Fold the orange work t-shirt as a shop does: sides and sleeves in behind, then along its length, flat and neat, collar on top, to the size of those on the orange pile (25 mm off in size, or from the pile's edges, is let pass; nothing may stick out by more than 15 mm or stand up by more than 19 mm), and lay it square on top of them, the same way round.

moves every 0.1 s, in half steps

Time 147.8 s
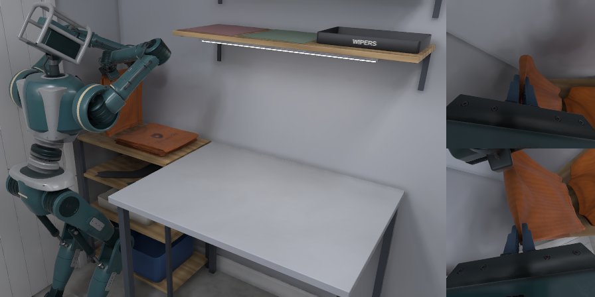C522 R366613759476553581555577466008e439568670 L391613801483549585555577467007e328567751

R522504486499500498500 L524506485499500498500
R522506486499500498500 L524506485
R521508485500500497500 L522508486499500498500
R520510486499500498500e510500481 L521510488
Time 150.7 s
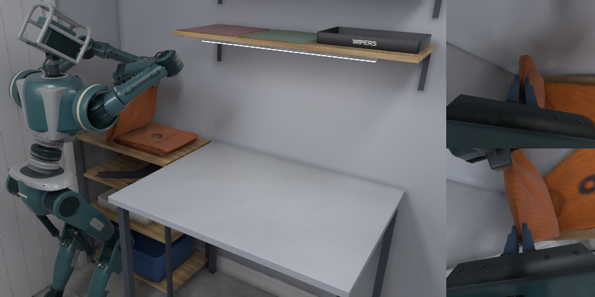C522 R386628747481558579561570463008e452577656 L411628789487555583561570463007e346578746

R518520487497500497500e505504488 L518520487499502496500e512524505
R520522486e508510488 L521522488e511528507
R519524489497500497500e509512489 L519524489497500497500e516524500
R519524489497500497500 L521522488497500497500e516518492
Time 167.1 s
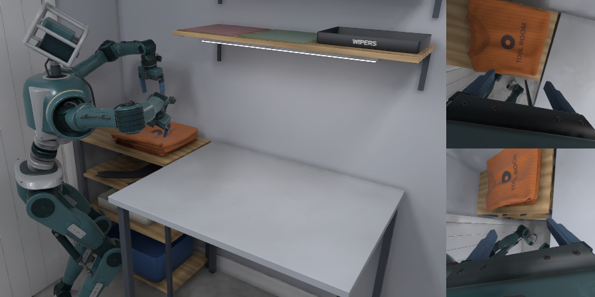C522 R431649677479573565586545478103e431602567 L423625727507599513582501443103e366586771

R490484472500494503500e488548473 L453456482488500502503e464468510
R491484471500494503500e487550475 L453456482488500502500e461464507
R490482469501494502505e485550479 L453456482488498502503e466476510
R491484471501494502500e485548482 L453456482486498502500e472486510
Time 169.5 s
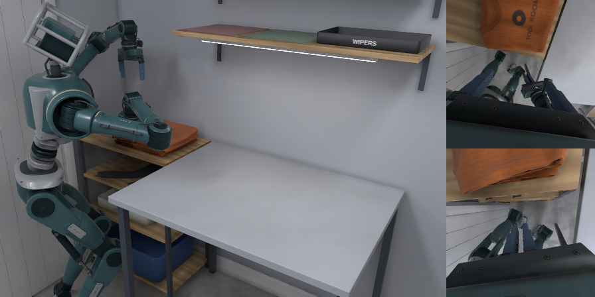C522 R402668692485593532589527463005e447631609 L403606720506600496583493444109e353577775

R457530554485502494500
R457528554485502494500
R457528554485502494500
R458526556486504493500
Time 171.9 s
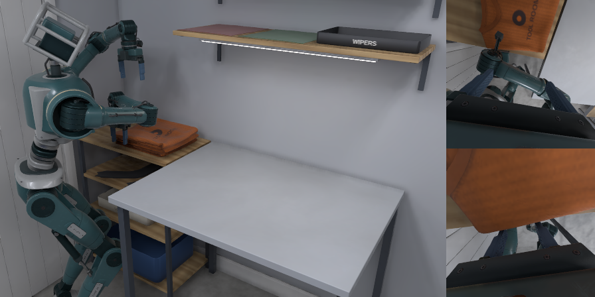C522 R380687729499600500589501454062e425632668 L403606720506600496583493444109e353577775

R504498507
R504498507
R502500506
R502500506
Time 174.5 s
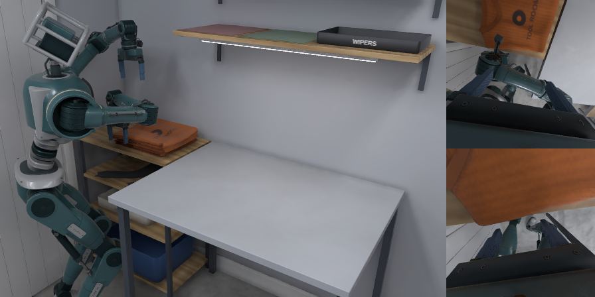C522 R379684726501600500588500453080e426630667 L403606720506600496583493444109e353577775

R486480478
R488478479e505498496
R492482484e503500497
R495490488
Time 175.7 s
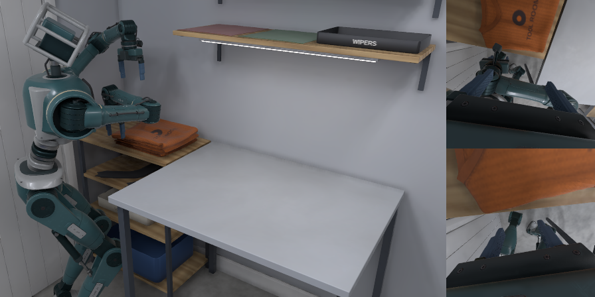C522 R379676724505599511590500456064e429627665 L403606720506600496583493444109e353577775

R527480532525492489500
R528480534527492488492
R528484537527492488500
R529488541527492488492
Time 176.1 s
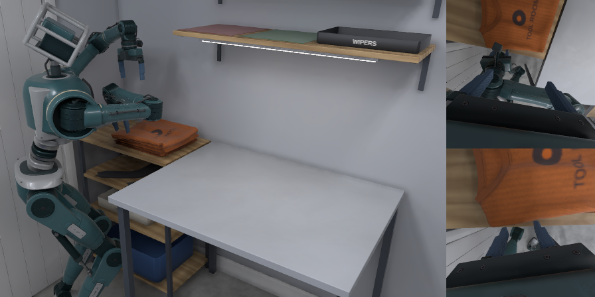C522 R385672732512595530592500462049e432624662 L403606720506600496583493444109e353577775

R530492545525490489500
R534494550525488492492
R539498559523484494500
R541500565520482493492
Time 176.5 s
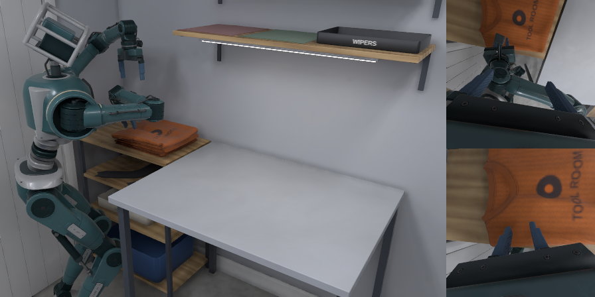C522 R393671744514587547596500472033e434623660 L403606720506600496583493444109e353577775

R538498567519482495500
R538498567520484496495e499518498
R540500566516486497500
R540500566512490498500
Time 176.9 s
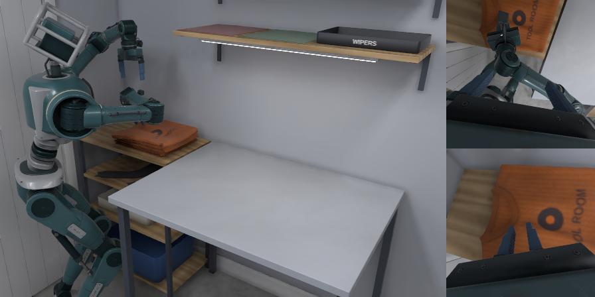C522 R402671758510580559599500483024e434626660 L403606720506600496583493444109e353577775

R537500566507492499500
R536500564504496499496
R537502563502496499500
R536504561500496500500
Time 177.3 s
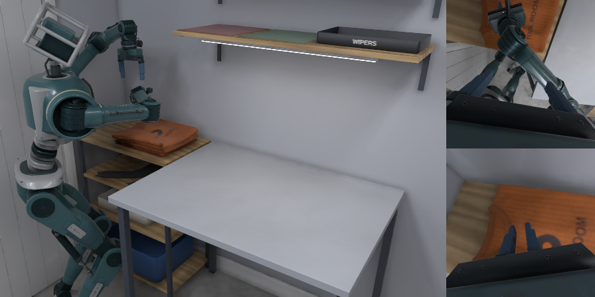C522 R410671772508579561599499487020e429626666 L403606720506600496583493444109e353577775

R527512545
R515520527
R506516513
hold
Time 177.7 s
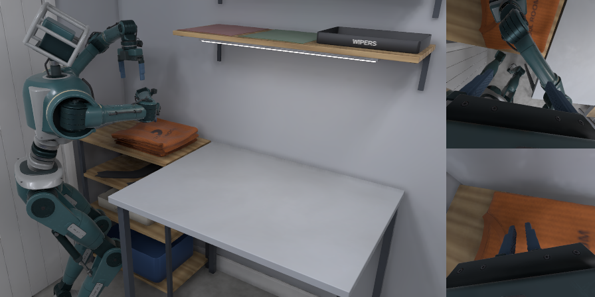C522 R413674778508579561599500488020e424628670 L403606720506600496583493444109e353577775

hold
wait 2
R500502500
R500506500
R500508500
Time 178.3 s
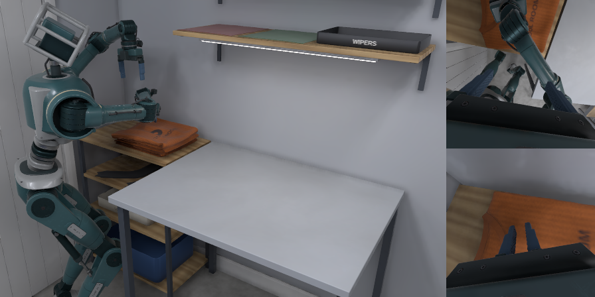C522 R413674778508579561599500487020e424628670 L403606720506600496583493444109e353577775

R500506500
R500506500
R500506500
R500506500
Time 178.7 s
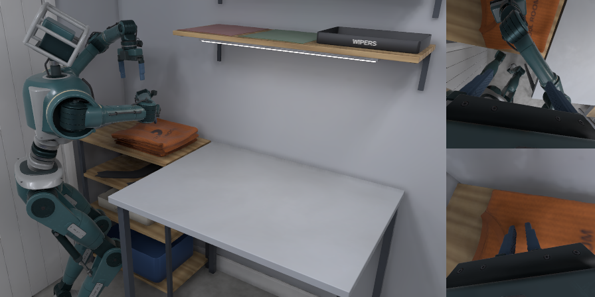C522 R413676778508579561599500487020e424629670 L403606720506600496583493444109e353577775

R500506500
R500508500
R500508500
R502508499
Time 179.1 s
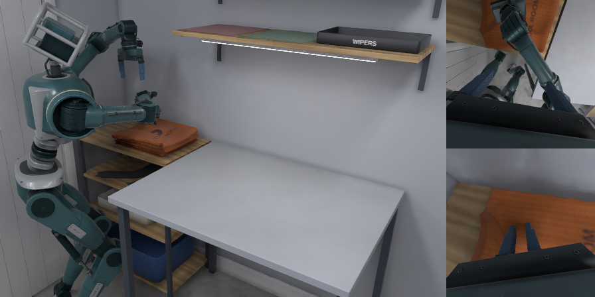C522 R413677778508579561599500488020e424630670 L403606720506600496583493444109e353577775

R502506499
R500506500
R500508500
R500508500
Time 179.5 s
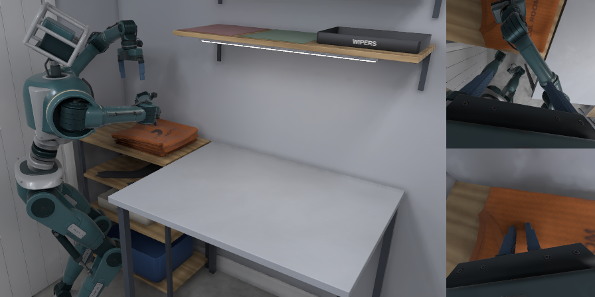C522 R413679778508579561599500488020e424630670 L403606720506600496583493444109e353577775

R500508500
R500506500
R500506500
R500506500
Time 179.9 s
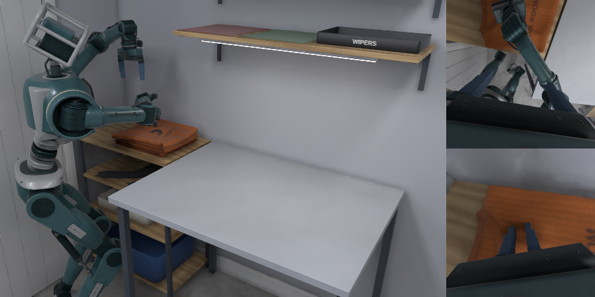C522 R413680778508579561599500487020e424631670 L403606720506600496583493444109e353577775

R500508500
R499508498
R499508498
R500510500
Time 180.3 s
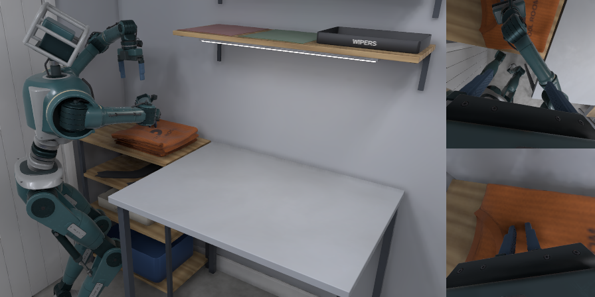C522 R413681778508579561599500488020e424632670 L403606720506600496583493444109e353577775

R500500500
hold
hold
hold
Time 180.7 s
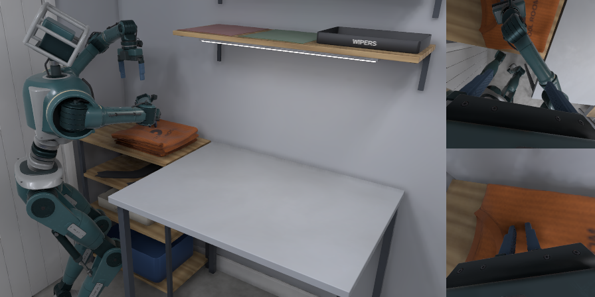C522 R413681778508579561599500487020e424631670 L403606720506600496583493444109e353577775

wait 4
R500504500
R501504502498502501500
R503504503
R504504505498502501500
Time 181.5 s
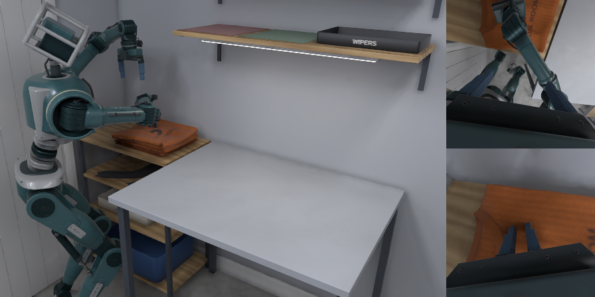C522 R413681778508579561599500487020e423631670 L403606720506600496583493444109e353577775

R504504505
R505504506500502500500
R505504506
R505504506500502500500
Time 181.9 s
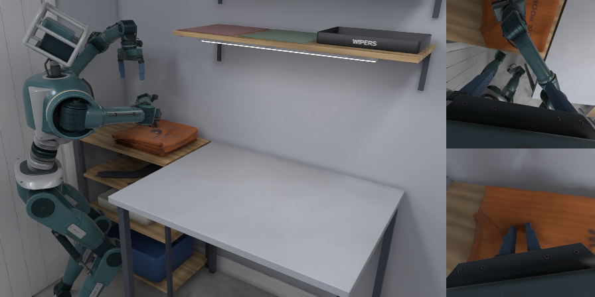C522 R414681779508579561599500486020e422631671 L403606720506600496583493444109e353577775

R505504506
R506504508500502500500
hold
hold
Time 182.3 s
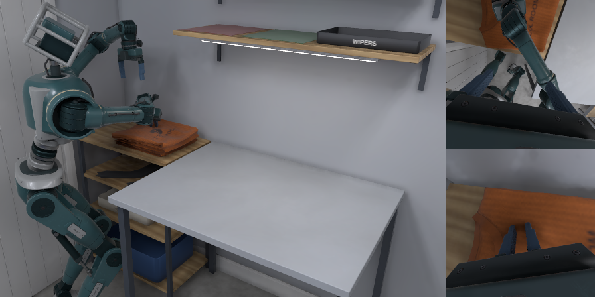C522 R414681780509579561599501485020e421631672 L403606720506600496583493444109e353577775

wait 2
R504504502
R505504503
R508504506500502500500
R506506508
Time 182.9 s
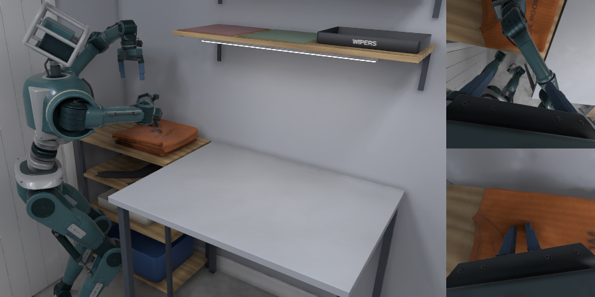C522 R415681780509579561599501484019e421631672 L403606720506600496583493444109e353577775

R506506508
R506504508499502498500
R508506506
R508506506502502499500
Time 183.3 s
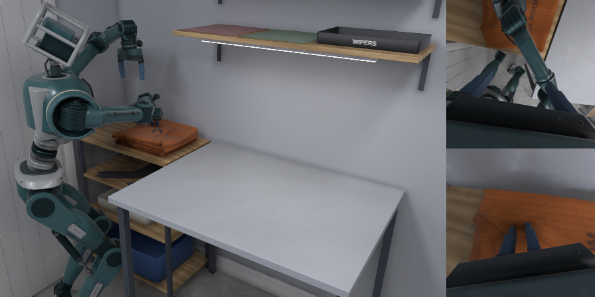C522 R415681781510579560599500483019e420631673 L403606720506600496583493444109e353577775

R506506508
R508506506500502500500
R508506506
hold
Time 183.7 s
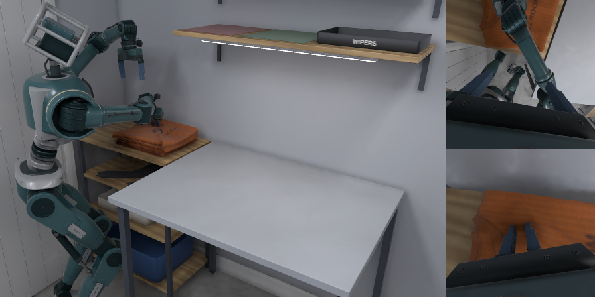C522 R416681782511579561598500482020e419631674 L403606720506600496583493444109e353577775

hold
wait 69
R501490502
R502472499499502498506
R496454485500500497500
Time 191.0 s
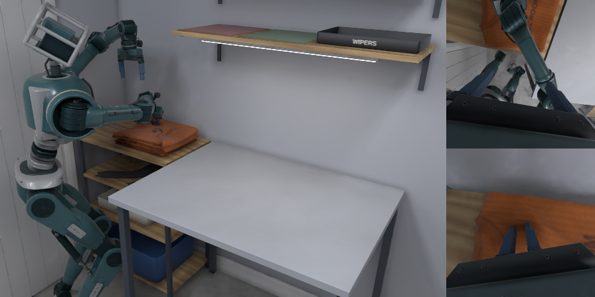C522 R416679782511579560598500482023e419630674 L403606720506600496583493444109e353577775

R484446469502498499511
R479458450
R473476437498500501509
R472488429
